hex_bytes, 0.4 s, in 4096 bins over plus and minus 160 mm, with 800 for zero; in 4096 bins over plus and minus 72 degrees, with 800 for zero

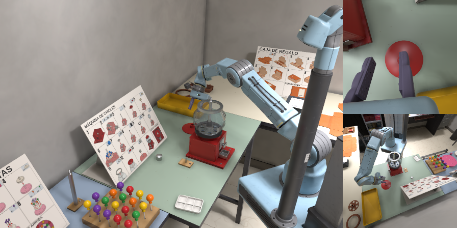R 104 787 1417, -37 76 -54, -82 0 57, 39. Base. Camera 918, 0 50 86, 100 0 0

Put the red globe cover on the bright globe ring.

5DF840A1B85B8017A3749800800800
